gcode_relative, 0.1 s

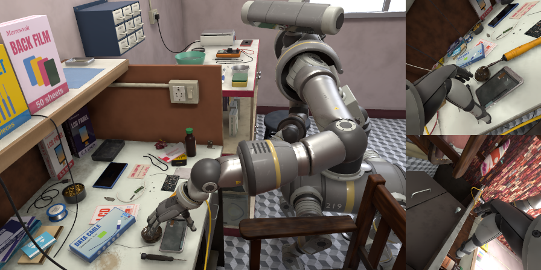R 412 217 740, 97 23 -5, -23 97 -7, 81, tips 13 -10 103, 18 89 104, 3 90 105, -11 90 102, -24 88 86. L 572 631 813, -1 0 -100, -100 -7 1, 81, tips 13 10 103, 18 -89 104, 3 -89 105, -11 -90 102, -24 -88 86. Camera 370 1133 1386, 19 -84 -50, -98 -19 -6

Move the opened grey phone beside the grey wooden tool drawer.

T1 G91 G1 X-1.7 Y7.6 Z6.2 A1.0 B0.4 C-1.1 S80.6
